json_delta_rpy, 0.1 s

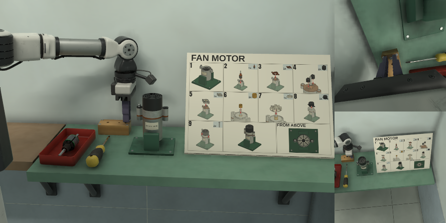R 803 -232 53, -1 1 -100, -100 1 1, 13. Camera -285 -422 472, 94 5 -34, 6 -100 0

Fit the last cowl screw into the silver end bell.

{"arm": {"position": {"x": -0.1, "y": -0.1, "z": -1.0}}}
